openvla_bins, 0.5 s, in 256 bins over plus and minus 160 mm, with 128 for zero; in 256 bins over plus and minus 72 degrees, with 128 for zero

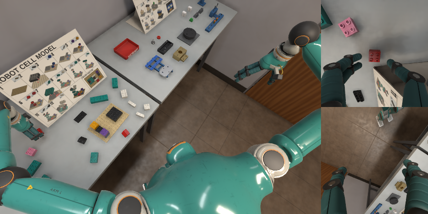R 398 -116 703, -12 42 90, -99 -13 -7, 126, tips 0 -75 146, 12 74 147, -12 74 147. L -602 110 790, -12 43 90, -70 -68 23, 57, tips 0 38 146, 12 -37 146, -12 -37 146. Base. Camera 875, 12 -43 -89

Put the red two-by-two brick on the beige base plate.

128 128 128 128 128 128 255 128 128 128 128 128 128 128 128 128 126 136 144 128 128 128 80 128 124 128 128 131 128 128 131 128 128 128 128
